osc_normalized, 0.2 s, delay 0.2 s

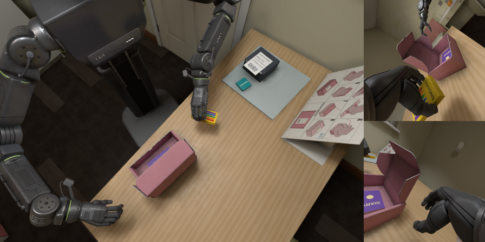R 523 -306 950, 6 37 -93, 78 56 28, 36, tips 13 15 105, 17 64 105, 3 63 105, -10 64 102, -23 66 92. L 407 140 912, 39 -8 -92, -56 77 -30, 52, tips 13 -6 104, 18 -71 105, 3 -71 106, -10 -67 102, -23 -74 92. Base. Camera 665 -51 1669, -34 14 -93, 57 82 -8

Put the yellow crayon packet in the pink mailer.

[0.000, 0.000, 0.000, 0.000, 0.000, 0.000, 0.10, 0.000, 0.000, 0.000, 0.000, 0.000, 0.000, 0.000, 0.000, 0.000, 0.000, 0.000, 0.000, 0.000, 0.000, 0.000, -0.031, -0.282, -0.018, 0.013, -0.002, -0.024, 0.07, 0.000, 0.000, 0.000, 0.000, 0.000, 0.000, 0.000, 0.000, 0.000, 0.000, 0.000, 0.000, 0.000, 0.000, 0.000, 0.000, 0.000, 0.000]
